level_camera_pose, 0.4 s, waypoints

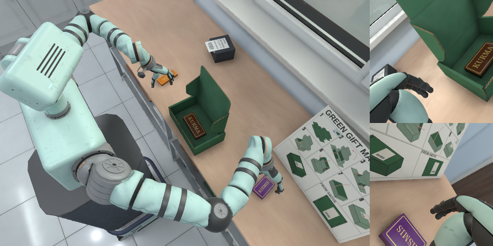R 292 945 241, -8 99 -8, 72 0 -69, 81, tips 12 -8 104, 18 86 105, 3 86 105. L -134 873 671, -8 98 -18, -95 -13 -29, 73, tips 13 4 105, 18 -82 106, 3 -83 106. Base. Camera 1021, -3 88 47, 100 4 0
R573736310492599492572500431081t500500500i500500500m500500500 L466718418492598482405487471073t500500500i500500500m500500500 B500500500

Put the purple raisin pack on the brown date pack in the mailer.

R572752310492599492572500431081
